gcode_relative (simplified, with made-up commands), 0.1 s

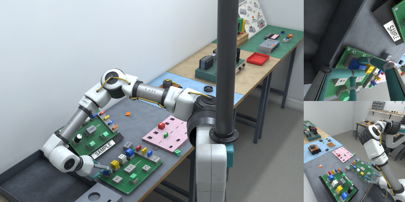R 459 -245 48, -34 -59 -73, -36 -64 68, 27, tips 0 21 186, 18 5 204, -18 6 204. Base. Camera 99 893 1118, 11 -85 -52, -99 -12 -2

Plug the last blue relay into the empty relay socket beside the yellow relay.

G91 G1 X0.0 Y0.0 Z0.0 A0.0 B0.0 C0.0 S10.2
M100 (thumb) 0.0 -1.7 0.5
M100 (index) -0.1 1.0 0.4
